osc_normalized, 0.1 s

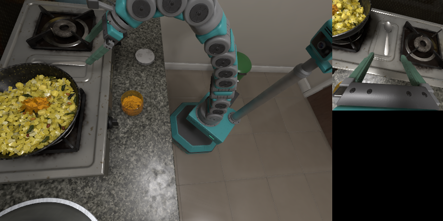R 478 -446 1005, 52 -46 -72, -63 -78 5, 80. Camera 660 -54 1432, -40 -16 -90, -64 76 15

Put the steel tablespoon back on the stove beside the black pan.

[-0.066, 0.050, 0.028, -0.011, 0.027, -0.001, -0.99]
